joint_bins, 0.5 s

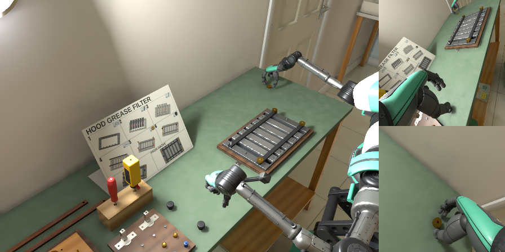R joints 61 55 -24 59 53 -66 1, 630 -565 28, 0 -1 -100, 97 -24 0, 39, tips 14 20 125, 24 74 126, 6 74 125, -10 41 66, -21 39 60. L joints 85 88 -59 98 116 -77 -41, 470 401 154, 0 1 -100, -63 78 1, 37, tips 15 -21 125, 24 -73 125, 7 -73 125, -10 -40 66, -21 -40 59. Torso joints 194. Base. Camera 227 1054 991, 39 -68 -62, -87 -50 1

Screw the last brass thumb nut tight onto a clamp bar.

122 127 129 128 128 133 128 103 128 128 128 128 128 128 128 128 128 128 128 128 128 128 128 128 128 128 128 128 128 128 98 128 128 128 128 128 128 128 128 128 128 128 128 128 128 128 128 128 128 128
